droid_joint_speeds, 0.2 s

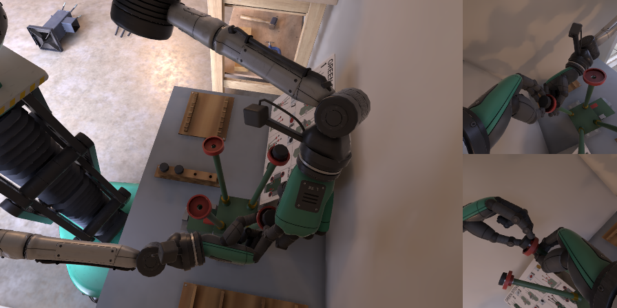R joints 34 -6 -35 47 123 -18 -10, 603 161 346, 12 99 5, 97 -11 -19, 0, tips 18 48 120, 22 54 126, 7 45 120, -10 43 56, -22 42 51. L joints 78 11 -56 23 86 -82 -59, 620 143 398, -17 7 -98, -36 92 13, 18, tips 8 -31 124, 25 -68 126, 6 -61 125, -10 -42 59, -21 -40 53. Torso joints 450. Base. Camera 633 -29 883, -26 42 -87, 84 55 2

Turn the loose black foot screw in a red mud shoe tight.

[0.00, 0.00, 0.00, 0.00, 0.00, 0.00, 0.00, 1.00, 0.005, 0.005, 0.000, -0.006, -0.003, -0.002, 0.004, -0.005, 0.001, 0.000, 0.000, 0.000, 0.000, 0.000, 0.000, -0.27, 0.48, -0.09, 1.14, -0.31, 0.33, 1.33, 0.77, 0.003, 0.012, -0.001, 0.001, -0.011, 0.000, 0.000, -0.014, 0.001, 0.000, 0.000, 0.000, 0.000, 0.000, 0.000, 0.000, 0.000, 0.000, 0.00]
